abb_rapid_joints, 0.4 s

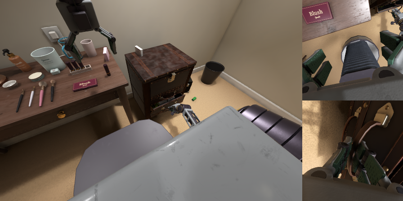R joints -13 14 17 83 35 -40 -118, 491 -487 291, 61 -1 -79, 79 -1 61, 14. L joints 122 17 -95 85 120 -97 69, 506 -34 957, 0 0 -100, 0 -100 0, 112. Torso joints 74. Camera 91 -38 1151, 54 -29 -79, -48 -88 0
T_ROB_R: MoveAbsJ [-13.0,14.3,16.9,82.8,34.8,-39.7,-117.9], vmax, fine, tool0;
T_ROB_R: g_MoveTo 14.3;
T_ROB_L: MoveAbsJ [121.7,16.7,-94.8,85.3,119.9,-96.9,69.2], vmax, fine, tool0;
T_ROB_L: g_MoveTo 112.0;
Set_torso [73.5];

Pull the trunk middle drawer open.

T_ROB_R: MoveAbsJ [-27.3,14.7,18.6,92.3,40.9,-35.8,-119.6], vmax, fine, tool0;
T_ROB_R: g_MoveTo 0.0;
